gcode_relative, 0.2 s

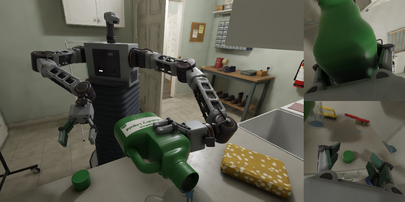R 695 229 1015, 78 40 -48, 45 -89 0, 85. L 696 526 1079, 57 -82 -3, -3 -6 100, 91. Camera 1041 597 1364, -89 -25 -39, -28 96 3

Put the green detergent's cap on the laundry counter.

T2 G91 G1 X0.2 Y0.2 Z4.0 A-1.7 B1.2 C0.0 S81.6
